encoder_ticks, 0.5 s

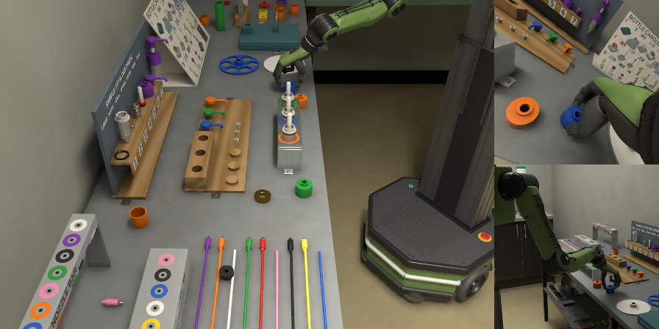R joints -5 27 96 -64 49, 448 -381 34, 0 0 -100, 77 -64 0, 37, tips 15 20 124, 23 72 126, 6 73 125, -10 40 59. Torso joints 815. Base. Camera 1364 784 857, -42 -66 -62, -83 55 -3
1994,2356,3136,1321,2604,37,15,20,124,23,72,126,6,73,125,-10,40,59,815,0,0,2048

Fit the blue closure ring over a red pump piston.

2054,2354,3277,1113,2602,22,17,37,121,22,64,124,6,64,123,-10,42,57,815,0,0,2048
